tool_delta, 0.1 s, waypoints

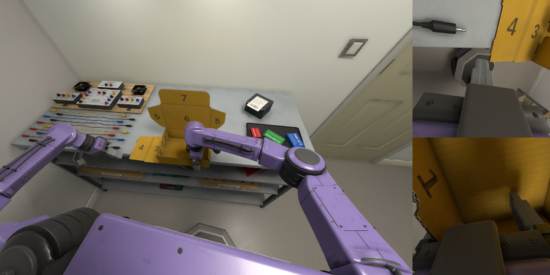R -38 615 345, 1 100 9, 10 -9 99, 93. L -413 596 347, 51 85 9, 86 -50 -10, 0. Base. Head 13 53. Camera 1475, 0 80 61, 100 0 0

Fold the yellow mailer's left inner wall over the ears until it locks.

R501499515506500499501 L497496536500499500500 B500500500 E499499
